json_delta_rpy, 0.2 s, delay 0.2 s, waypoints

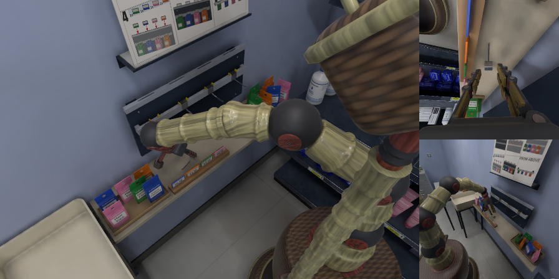R 503 389 76, 35 -36 -87, 73 69 1, 42. Base. Camera -162 466 935, 62 -16 -77, -29 -96 -3

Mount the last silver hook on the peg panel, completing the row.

{"arm": {"position": {"x": 8.4, "y": -6.7, "z": -18.0}, "rotation": {"roll": -0.1, "pitch": 0.2, "yaw": -3.6}}, "base": {"forward": -0.1, "left": 0.0, "turn_left": 0.0}}
